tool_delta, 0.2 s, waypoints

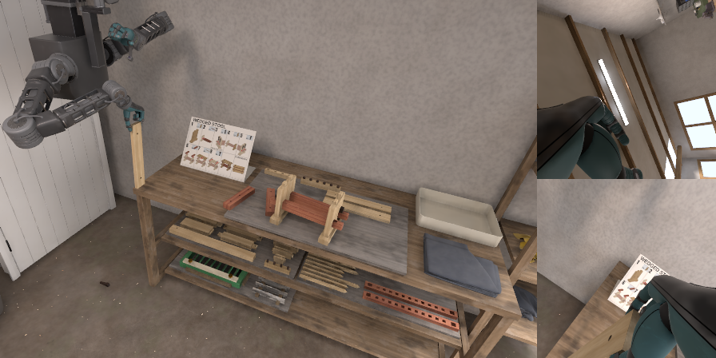R -567 657 1440, 1 100 -1, 36 0 93, 34, tips 15 14 124, 15 81 125, 6 45 62, -10 43 55. L -528 260 1352, 61 0 -79, 70 47 54, 22, tips 16 -21 124, 15 -72 125, 7 -43 74, -10 -40 66. Base. Camera 1811, 5 52 85, 100 -9 0

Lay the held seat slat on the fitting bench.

R502531501500500500485t502521496i502479497 L500500500 B500500500
